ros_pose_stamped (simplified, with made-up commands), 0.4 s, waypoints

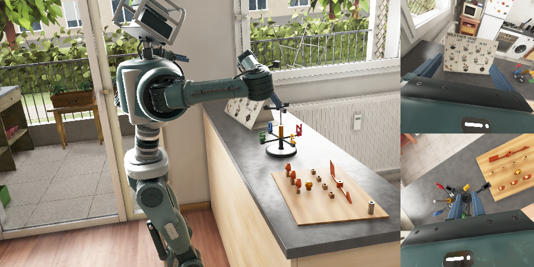R 496 -141 248, 50 -22 -84, -40 -92 0, 22. L 275 554 371, 95 -7 -29, -7 -100 0, 110. Base. Camera -75 -1347 612, 19 92 -33, 97 -23 -9
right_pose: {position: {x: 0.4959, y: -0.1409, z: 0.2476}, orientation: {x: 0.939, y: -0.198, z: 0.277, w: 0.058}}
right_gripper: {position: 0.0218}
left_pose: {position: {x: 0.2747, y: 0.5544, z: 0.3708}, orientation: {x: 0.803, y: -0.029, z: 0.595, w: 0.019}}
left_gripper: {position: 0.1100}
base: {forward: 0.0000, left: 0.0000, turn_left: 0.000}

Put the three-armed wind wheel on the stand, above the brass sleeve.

right_pose: {position: {x: 0.5158, y: -0.0615, z: 0.2711}, orientation: {x: 0.949, y: -0.136, z: 0.282, w: 0.039}}
right_gripper: {position: 0.0000}
left_pose: {position: {x: 0.2746, y: 0.5544, z: 0.3709}, orientation: {x: 0.803, y: -0.030, z: 0.595, w: 0.019}}
